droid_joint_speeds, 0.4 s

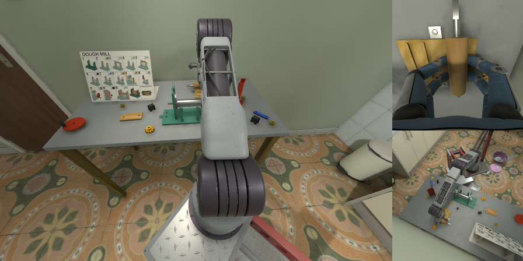R joints 50 59 51 0 70 -3, 798 -573 32, 0 0 -100, 68 -73 0, 33, tips 18 -24 147, 18 25 147, -18 25 146, -18 -24 147. Torso joints 308. Base. Head -51 47. Camera 292 128 480, 43 -53 -73, -78 -62 0

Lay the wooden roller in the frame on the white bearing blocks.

[0.00, -0.01, -0.01, 0.00, 0.01, 0.00, 0.87, 0.000, 0.038, -0.027, 0.000, -0.051, -0.045, 0.000, -0.051, -0.042, 0.000, 0.050, -0.044, 0.000, 0.000, 0.000, 0.000, 0.00, 0.00]
